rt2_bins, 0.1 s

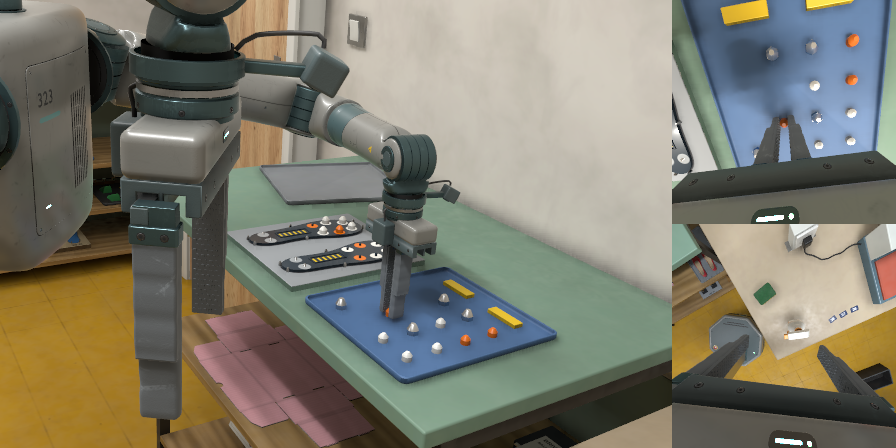R 394 -456 321, 0 0 -100, 0 -100 0, 128. L 577 218 23, -1 0 -100, 57 -82 0, 15. Base. Camera 503 -921 595, -2 93 -36, 100 5 7

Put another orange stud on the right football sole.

0 128 128 128 128 128 128 0 124 136 136 128 128 128 255 128 128 128
